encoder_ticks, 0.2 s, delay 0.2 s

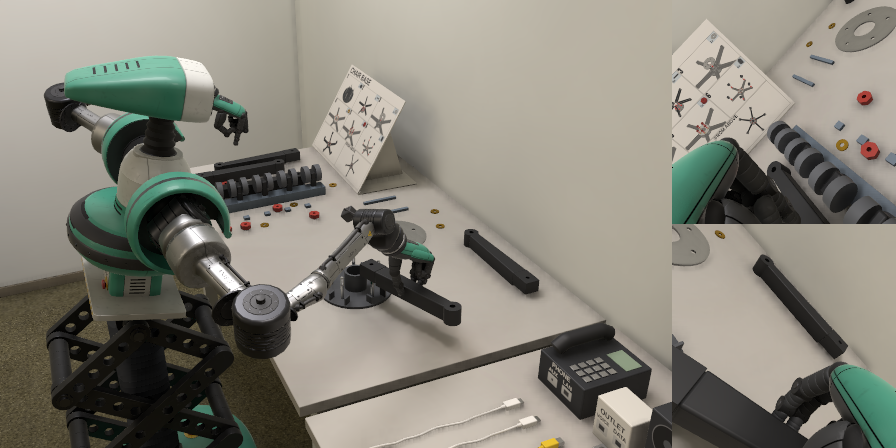R joints 51 76 -35 119 68 -64 22, 524 -287 89, 1 -1 -100, 96 29 0, 26, tips 15 27 124, 24 67 125, 7 67 125, -11 43 56, -22 42 51. L joints 88 128 -66 124 115 -58 -19, 352 463 182, 1 1 -100, -97 26 -1, 0, tips 21 -44 80, 18 -48 124, 6 -43 74, -10 -40 66, -23 -39 60. Torso joints 165. Base. Camera -97 -1513 954, 31 83 -46, 93 -37 -3
2630,2910,1646,3400,2820,1321,2297,26,15,27,124,24,67,125,7,67,125,-11,43,56,-22,42,51,3044,3502,1292,3463,3355,1392,1830,0,21,-44,80,18,-48,124,6,-43,74,-10,-40,66,-23,-39,60,165,0,0,2048

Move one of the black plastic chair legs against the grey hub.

2615,2912,1640,3402,2806,1339,2303,11,18,57,113,22,51,120,6,54,119,-11,43,55,-22,42,51,3045,3502,1291,3463,3355,1392,1829,0,21,-44,80,18,-47,124,6,-43,75,-10,-40,66,-22,-39,60,165,0,0,2048
